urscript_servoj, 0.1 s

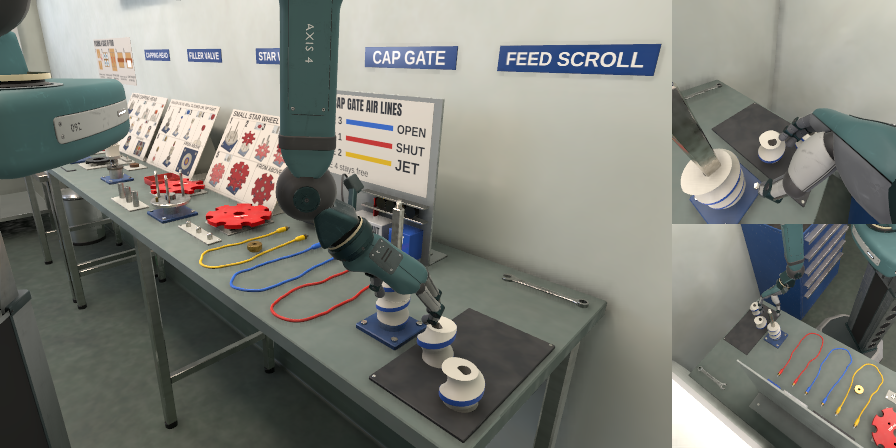R joints 1 62 120 -42 49, 545 29 926, 22 45 -86, 78 -61 -12, 66, tips 15 6 124, 24 87 126, 6 88 125. Torso joints 857. Camera 390 -533 1268, 9 93 -36, 100 -9 1
servoj([0.0133, 1.0799, 2.0966, -0.7376, 0.8577])
rq_move(80)
set_thumb([0.015, 0.006, 0.124])
set_index([0.024, 0.087, 0.126])
set_middle([0.006, 0.088, 0.125])
set_torso([0.857])

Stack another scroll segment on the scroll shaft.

servoj([0.1008, 1.0793, 2.0043, -0.6182, 0.7864])
set_index([0.024, 0.087, 0.125])
set_middle([0.006, 0.088, 0.126])
